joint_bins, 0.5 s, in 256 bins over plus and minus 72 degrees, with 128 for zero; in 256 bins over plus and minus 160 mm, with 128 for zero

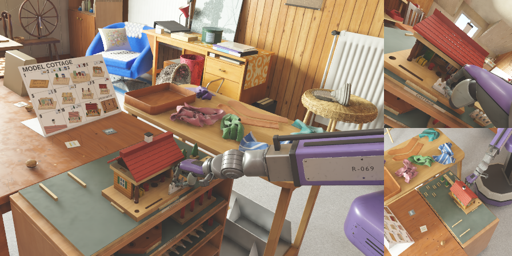R joints -41 69 46 -38 -19 50, 562 411 53, 25 18 -95, 88 37 29, 0, tips 18 55 113, 25 71 124, 7 70 123, -9 31 78, -18 32 70. Torso joints 653. Base. Camera -225 813 692, 80 -42 -43, -42 -90 10

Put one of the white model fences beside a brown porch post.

128 126 131 125 129 131 0 128 128 128 128 128 128 128 128 128 128 128 128 128 128 128 128 128 128 128
